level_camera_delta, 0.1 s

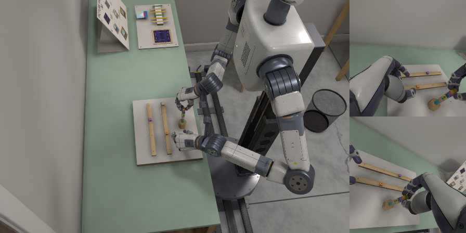R 86 1201 850, 0 100 0, -97 0 23, 7, tips 15 36 124, 24 58 125, 7 57 126, -10 43 56, -22 41 51. L 63 1196 711, -17 67 72, 97 0 23, 20, tips 15 -22 124, 15 -71 126, 6 -43 74, -10 -41 66, -21 -39 59. Base. Camera 1388, 3 83 55, 100 -3 0

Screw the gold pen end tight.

R500500500500455500507t500496500i500504500m500504500r500500500l501500501 L500500501500500500501t500500500i500500500m500500500r500500500l500500500
